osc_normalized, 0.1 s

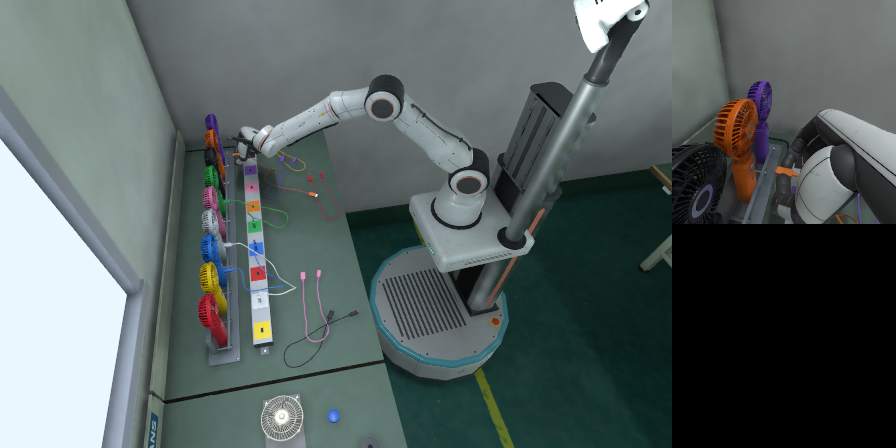R 764 -455 116, 52 -18 -84, -17 -98 11, 0, tips 24 52 154, 26 81 157, 9 64 89, -14 61 79, -31 59 72. Base. Camera 669 787 1137, -15 -62 -77, -97 24 -1

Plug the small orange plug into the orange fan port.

[0.031, -0.021, -0.087, 0.028, -0.024, 0.011, 1.00, 0.006, 0.013, -0.006, 0.006, -0.006, -0.006, 0.000, 0.000, 0.000, 0.000, 0.000, 0.000, 0.000, 0.000, 0.000, 0.000, 0.000, 0.000]
